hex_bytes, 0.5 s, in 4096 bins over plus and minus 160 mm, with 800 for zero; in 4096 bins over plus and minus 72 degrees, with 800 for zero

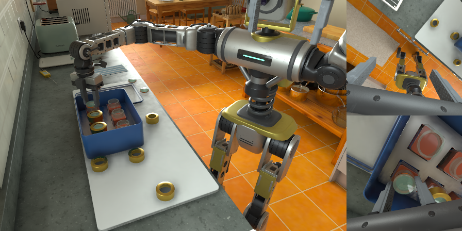R -326 509 883, 0 100 0, 92 0 -39, 42. L 206 135 499, 0 100 0, -74 0 67, 110. Base. Camera 615, 0 54 84, 100 1 0

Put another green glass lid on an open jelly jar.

8018028217F38048006D4800800800800800800000800800800
